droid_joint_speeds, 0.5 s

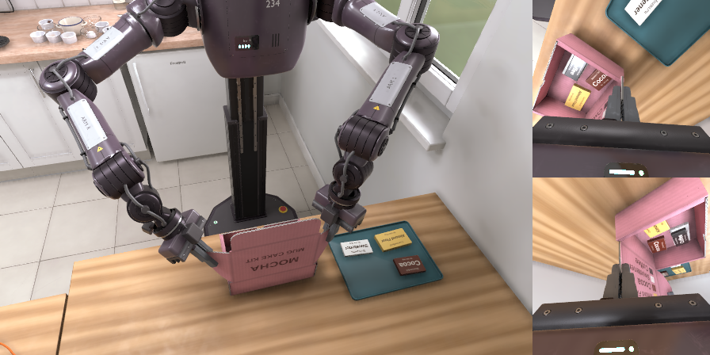R joints 54 58 -69 86 -46 8 51, 583 -217 154, 34 56 -76, -85 52 0, 2. L joints 87 19 -102 69 -68 2 82, 585 68 162, 8 -13 -99, 86 52 0, 2. Torso joints 889. Base. Camera 989 -203 849, -66 18 -73, 24 97 2

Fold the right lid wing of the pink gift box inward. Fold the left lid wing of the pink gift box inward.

[-0.22, 0.14, 0.04, 0.50, 0.35, -0.71, 0.70, 1.00, -0.05, 0.00, 0.08, 0.14, -0.06, -0.23, 0.82, 1.00, 0.000, 0.000, 0.000, 0.000]
